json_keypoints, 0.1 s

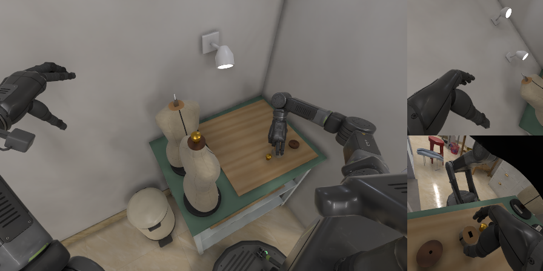R 318 -476 793, -19 -9 -98, -43 90 0, 70, tips 15 4 124, 24 89 125, 6 89 125, -10 40 66, -21 39 60. L 643 143 1317, 33 -47 -82, -47 67 -57, 96, tips 15 12 123, 21 -106 124, 4 -106 125, -13 -107 122, -28 -104 102. Base. Camera 164 170 1640, 44 -41 -80, -72 -70 -3
{"right": {"points": [340.6, -465.2, 910.7, 337.3, -516.6, 793.4, 298.8, -435.6, 793.3], "thumb": [15.1, 4.4, 124.3], "index": [23.7, 89.2, 125.5], "middle": [6.2, 89.0, 125.2], "ring": [-10.1, 40.3, 65.8], "little": [-21.5, 39.3, 59.6]}, "left": {"points": [603.7, 199.6, 1415.0, 616.2, 182.2, 1283.4, 670.7, 104.4, 1350.0], "thumb": [15.0, 12.0, 123.1], "index": [21.1, -105.7, 124.2], "middle": [4.0, -106.2, 125.3], "ring": [-12.6, -106.9, 121.5], "little": [-28.1, -104.4, 102.2]}, "base": [0.0, 0.0, 0.000]}

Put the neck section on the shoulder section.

{"right": {"points": [341.4, -464.1, 887.6, 338.0, -515.4, 770.3, 299.7, -434.5, 770.2], "thumb": [15.3, 4.6, 124.0], "index": [23.6, 89.1, 125.2], "middle": [5.4, 89.3, 125.2], "little": [-20.7, 39.1, 59.0]}, "left": {"points": [603.9, 199.4, 1414.7, 616.4, 181.9, 1283.2, 670.9, 104.2, 1349.9], "index": [21.1, -105.6, 124.2]}, "base": [-0.1, 0.0, 0.000]}
